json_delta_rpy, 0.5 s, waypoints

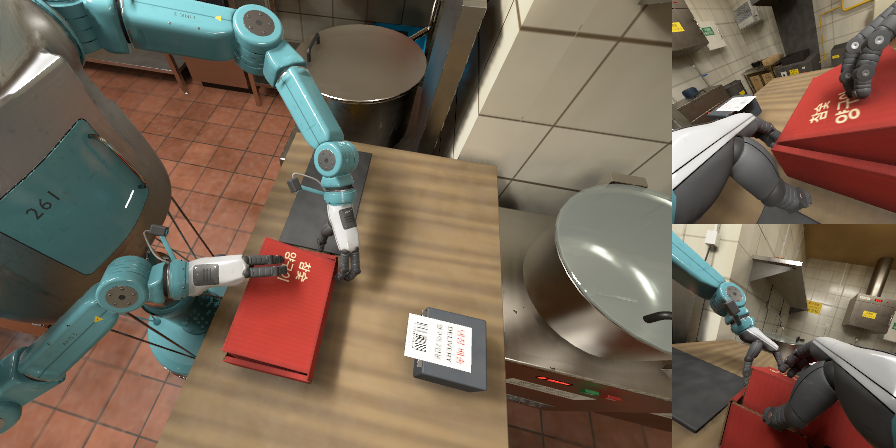R 410 12 108, 39 53 -76, 89 0 46, 57, tips 12 13 124, 21 83 125, 4 87 125. L 529 72 44, -23 -30 -93, -71 70 -5, 69, tips 15 -4 124, 22 -87 125, 4 -89 125. Camera 605 -188 649, -12 50 -85, 97 23 -1

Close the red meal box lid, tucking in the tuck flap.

{"right": {"position": {"x": -2.8, "y": 1.5, "z": -8.7}, "rotation": {"roll": 0.1, "pitch": 16.9, "yaw": -0.1}, "grip": 0.58, "thumb": {"thumb_x": 2.2, "thumb_y": -2.5, "thumb_z": 0.0}, "index": {"index_x": 0.0, "index_y": 0.2, "index_z": 0.0}, "middle": {"middle_x": 0.9, "middle_y": -8.9, "middle_z": -0.8}}, "left": {"position": {"x": 0.5, "y": 0.0, "z": -0.2}, "grip": 0.73, "thumb": {"thumb_x": -0.2, "thumb_y": 0.4, "thumb_z": 0.0}, "index": {"index_x": -0.6, "index_y": -1.7, "index_z": 0.0}, "middle": {"middle_x": 0.2, "middle_y": 0.3, "middle_z": 0.0}}}
